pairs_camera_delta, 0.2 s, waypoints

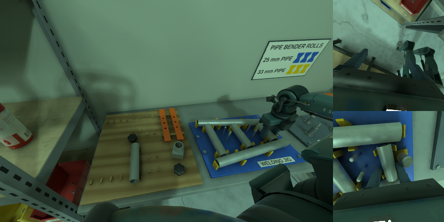R 453 103 574, 14 74 66, 98 -21 3, 41. L -454 305 127, 0 77 64, 88 -30 37, 110. Base. Head -24 40. Camera 490, 0 -77 -64

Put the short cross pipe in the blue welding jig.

R: position x=+0 y=-2 z=-1 rotation rx=-0.7 ry=+0.0 rz=+0.4 grip=-2 | L: position x=+1 y=+0 z=+0 | base forward=+0 left=+0 turn_left=+0.0 | head pan=+0.8 tilt=+0.1
